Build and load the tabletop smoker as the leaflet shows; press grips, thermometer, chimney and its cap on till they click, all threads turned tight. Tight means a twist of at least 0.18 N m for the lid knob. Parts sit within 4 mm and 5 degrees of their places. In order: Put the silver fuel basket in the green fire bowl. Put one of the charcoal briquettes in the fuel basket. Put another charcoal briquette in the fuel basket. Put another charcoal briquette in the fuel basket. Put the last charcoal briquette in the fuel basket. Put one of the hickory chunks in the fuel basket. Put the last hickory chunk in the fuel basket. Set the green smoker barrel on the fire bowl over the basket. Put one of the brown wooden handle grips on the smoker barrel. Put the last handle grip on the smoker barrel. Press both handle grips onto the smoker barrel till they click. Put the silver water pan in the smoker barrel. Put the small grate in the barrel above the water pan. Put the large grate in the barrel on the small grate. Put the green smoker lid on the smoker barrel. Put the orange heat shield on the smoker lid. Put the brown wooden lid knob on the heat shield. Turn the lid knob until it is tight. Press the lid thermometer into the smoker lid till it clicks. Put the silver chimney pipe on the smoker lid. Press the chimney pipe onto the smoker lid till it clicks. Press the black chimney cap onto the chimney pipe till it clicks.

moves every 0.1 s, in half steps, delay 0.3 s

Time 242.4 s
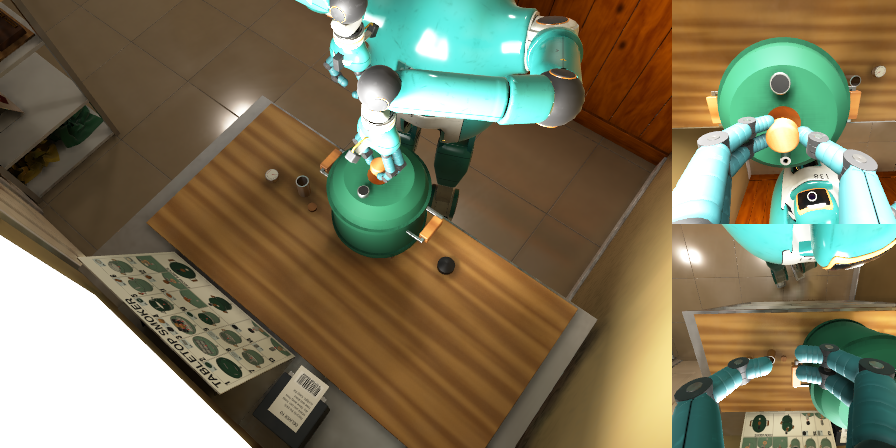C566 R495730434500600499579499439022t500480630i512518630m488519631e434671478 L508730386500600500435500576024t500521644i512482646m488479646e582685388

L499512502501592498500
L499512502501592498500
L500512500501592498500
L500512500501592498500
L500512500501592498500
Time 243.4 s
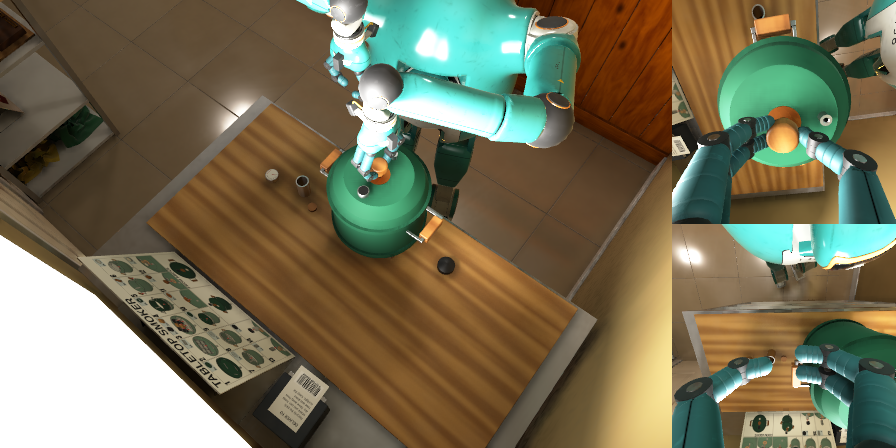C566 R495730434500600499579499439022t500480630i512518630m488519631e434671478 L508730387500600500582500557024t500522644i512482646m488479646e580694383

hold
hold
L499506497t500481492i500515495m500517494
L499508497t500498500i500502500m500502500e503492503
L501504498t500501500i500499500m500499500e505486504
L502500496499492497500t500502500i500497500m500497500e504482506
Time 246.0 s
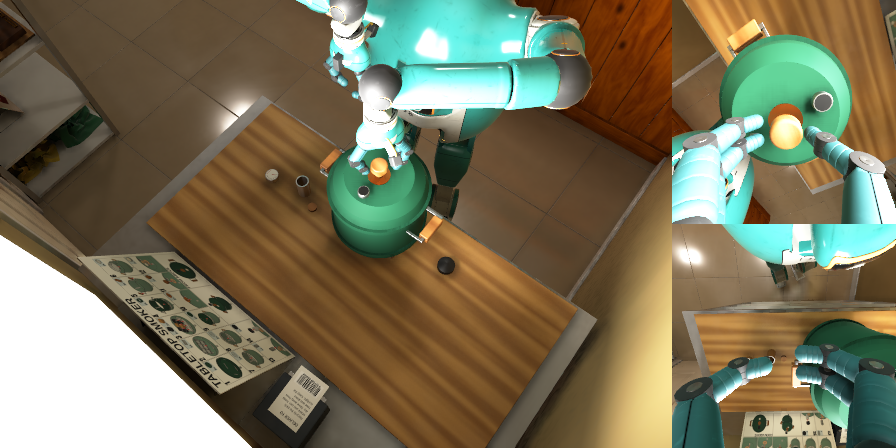C566 R495730434500600499579499439022t500480630i512518630m488519631e434671478 L509730386501600500409501459044t500531646i512469646m488470646e583677392

L500500500500390500500
L500502500500390500500e495474526
L500502500499390502500
L500498500499390502500t500496500i500504500m500503500
L500500500500388500500t500495500m500504500
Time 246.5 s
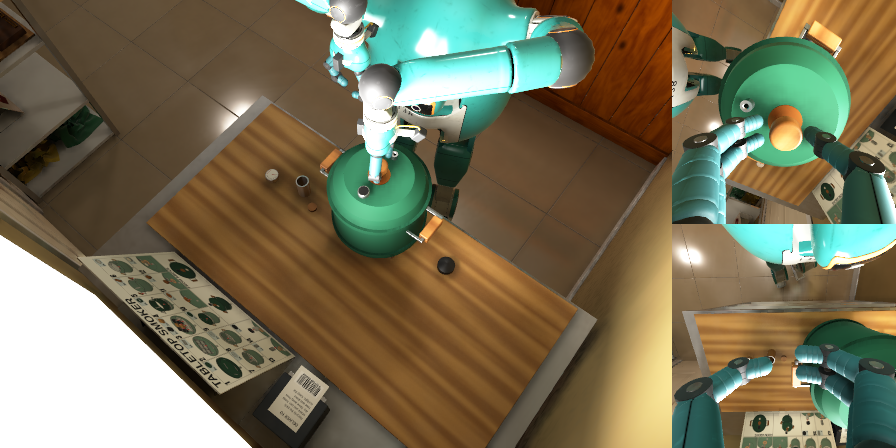C566 R495730434500600499579499439022t500480630i512518630m488519631e434671478 L509730386501600500488500401044t500531646i512469646m488470646e583671398

L500500500498388499500t500495500i500504500
L500500500498390499500t500495500i500504500m500504500
L500500500499398502500t500495500i500504501m500504501e488478532
L500500500499436502500t500495500i500504501m500504501
L500500500500476500500t500500499i500505500m500504500
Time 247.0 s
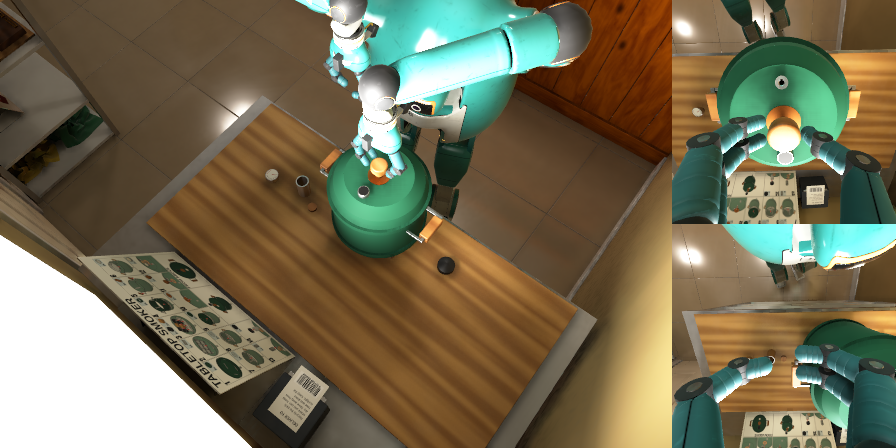C566 R495730434500600499579499439022t500480630i512518630m488519631e434671478 L509730386501600500579499439037t500527646i512473646m488473646e581664405

L500500500t500501500i500506500m500501500
Li500506500
Lt500499500i500501500m500502500
Lt500485495i500510496m500512496
Lt500471487i500520491m500522491
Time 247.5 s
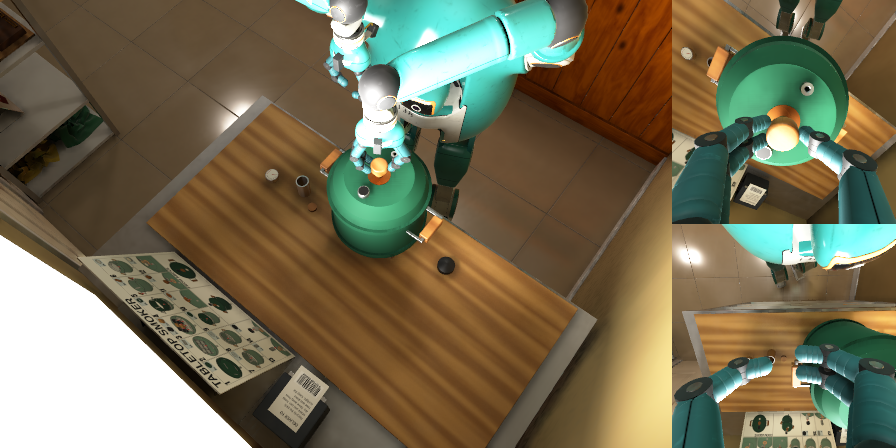C566 R495730434500600499579499439022t500480630i512518630m488519631e434671478 L509730386501600500599499485030t500524646i512478647m488477647e579661410

Lt500464480i500528487m500529487
Lt500471485i500523490m500524490
L501500498t500476490i500518493m500520493
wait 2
L501504498500508500500
L501510498500524500500
L501516498501546498500t500475488i500520492m500521492
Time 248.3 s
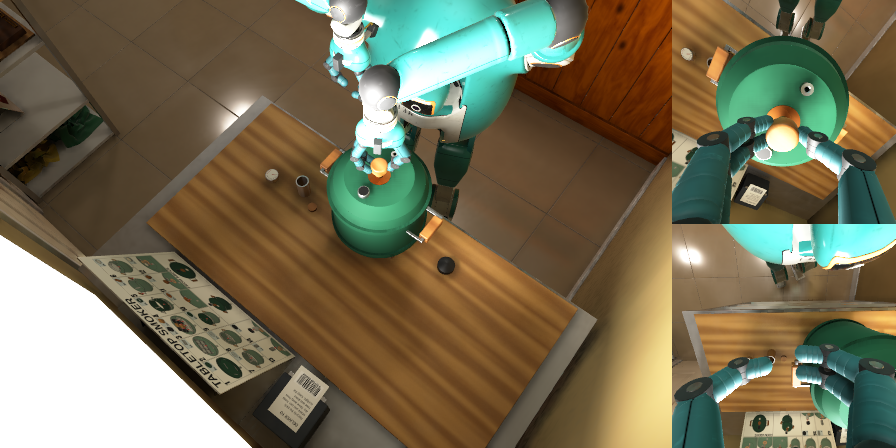C566 R495730434500600499579499439022t500480630i512518630m488519631e434671478 L509730386501600500599499484025t500522645i512481646m488479646e579661410

L501516498501570498500t500471486i500523491m500524491
L501516498501586498500t500468484i500525489m500526489
L501514498501592498500t500467482i500526488m500528488
L499512497502594496500
L499512497502594496500
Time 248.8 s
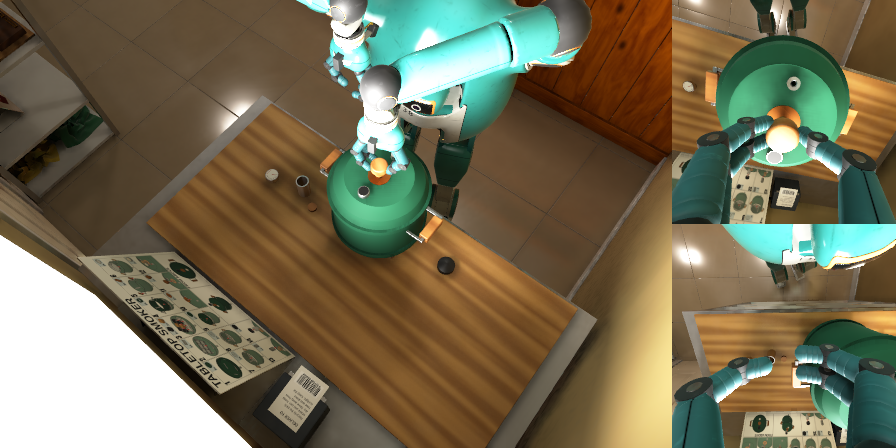C566 R495730434500600499579499439022t500480630i512518630m488519631e434671478 L509730386500600499585499447025t500521644i512481646m488479646e581663407

L499512497501592498500
L499512497501592498500
L499510497501592498500
L499510497501592498500
L498512499501592498500
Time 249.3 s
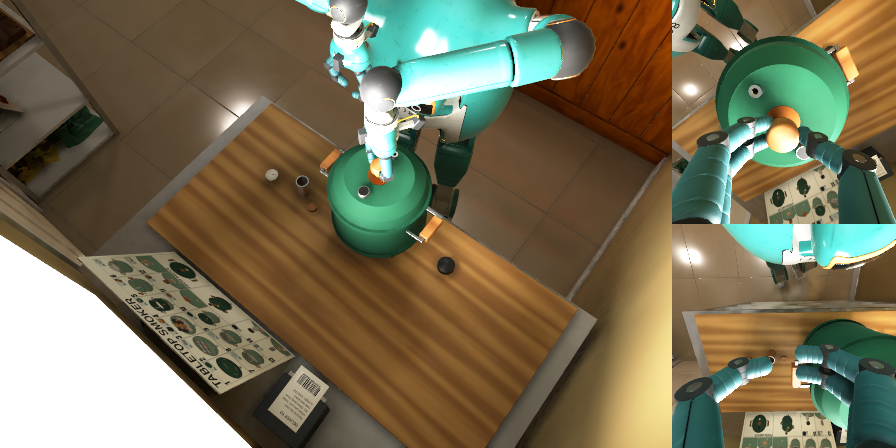C566 R495730434500600499579499439022t500480630i512518630m488519631e434671478 L509730386501600500516500401024t500521644i512481646m488479646e583669399

L498512499501592498500
L498512499501594498500
L498512499501594498500
L498512499501592498500
L498512499501592498500
